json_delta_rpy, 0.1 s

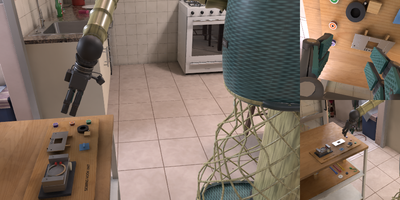R 778 92 981, 41 0 -91, 0 100 0, 69. Camera 526 990 1459, -4 -88 -47, -100 5 -3

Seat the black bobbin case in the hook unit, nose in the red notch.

{"arm": {"position": {"x": -1.0, "y": -0.4, "z": -4.1}}}
